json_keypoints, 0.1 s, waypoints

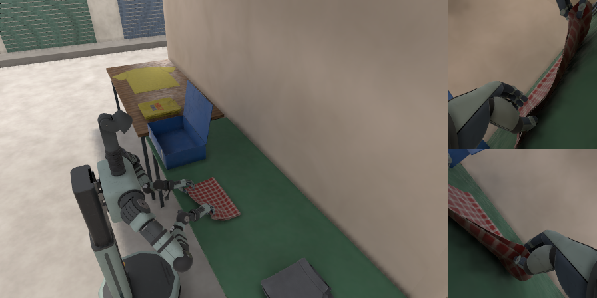R 462 -137 67, 55 12 -82, 80 19 57, 0, tips 12 37 102, 14 49 105, 3 49 105, -11 46 103. L 443 115 25, 65 -15 -74, -72 17 -67, 32, tips 13 -18 105, 18 -63 105, 3 -63 105, -11 -63 102. Base. Camera 18 -1154 1330, 37 71 -59, 89 -45 2
{"right": {"points": [394.9, -152.1, 165.3, 453.5, -139.1, 60.9, 469.5, -135.3, 72.3], "thumb": [11.8, 37.2, 102.2], "index": [14.2, 49.4, 104.8], "middle": [3.4, 48.8, 104.6], "ring": [-10.8, 45.7, 102.9]}, "left": {"points": [364.6, 133.8, 114.8, 423.8, 119.9, 8.1, 461.5, 111.0, 42.8], "thumb": [13.2, -18.0, 104.5], "index": [17.9, -62.6, 105.4], "middle": [3.0, -62.5, 105.3], "ring": [-10.9, -62.8, 102.4]}, "base": [0.0, 0.0, 0.000]}

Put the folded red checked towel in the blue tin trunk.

{"right": {"points": [395.1, -151.6, 165.4, 453.6, -138.6, 61.0, 469.6, -134.8, 72.4], "thumb": [15.9, 58.3, 90.9], "index": [16.3, 33.2, 98.1], "middle": [3.8, 41.7, 101.4], "ring": [-10.6, 44.5, 102.5]}, "left": {"points": [364.9, 135.7, 114.7, 422.3, 122.9, 6.5, 462.7, 113.9, 43.1], "thumb": [12.0, -14.2, 105.1], "index": [18.0, -62.4, 105.4], "middle": [3.0, -62.5, 105.4], "ring": [-10.9, -62.1, 102.4]}, "base": [0.7, 0.0, 0.000]}
